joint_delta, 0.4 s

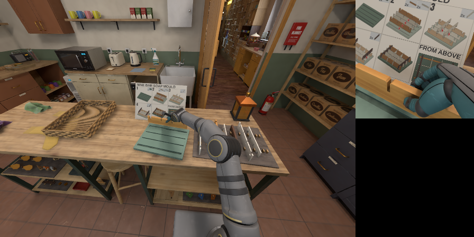R joints -3 54 35 62 -40 25 64, 664 293 100, 7 56 -83, 99 -15 -2, 8, tips 13 30 103, 18 51 104, 3 51 102. Torso joints 522. Base. Head 5 39. Camera 26 166 645, 78 6 -63, 8 -100 0

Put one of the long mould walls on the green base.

R488507478511487493504492t501510496i500495498m500496498 B500500500 E499500
